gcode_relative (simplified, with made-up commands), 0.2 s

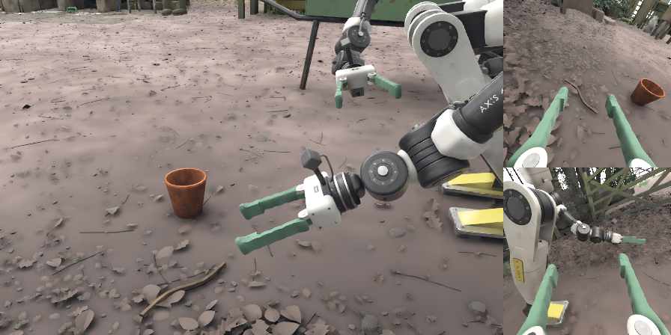R 344 38 287, -26 96 -7, 95 25 -18, 124. L 524 447 148, 89 16 -44, 22 -97 10, 79. Camera 347 1045 563, 25 -87 -43, -96 -27 -1

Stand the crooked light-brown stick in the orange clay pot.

T1 G91 G1 X0.0 Y0.1 Z0.0
T2 G91 G1 X25.5 Y1.7 Z-11.7 A-1.4 B6.3 C5.1 S68.0
